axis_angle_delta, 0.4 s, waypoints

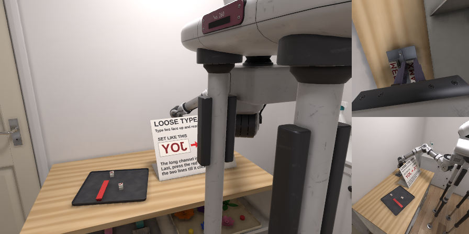R 826 -18 848, 1 -21 -98, -100 -3 -1, 18. Base. Camera -359 401 1358, 93 -29 -25, -30 -95 -3

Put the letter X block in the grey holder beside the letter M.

position: 0.0 0.1 -0.4; rotation: -0.05 0.98 0.19 0.2; gripper: 3.3
base: 0.0 0.0 0.0
